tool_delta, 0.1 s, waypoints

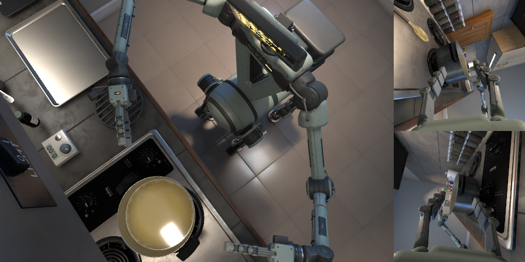R -215 811 167, 13 14 -98, -6 99 13, 70. L 94 815 -134, -99 6 13, -5 -99 14, 69. Camera 1863, 0 97 23, 100 0 0

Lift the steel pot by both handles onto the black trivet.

R505504521514504504500 L514495516494505485500
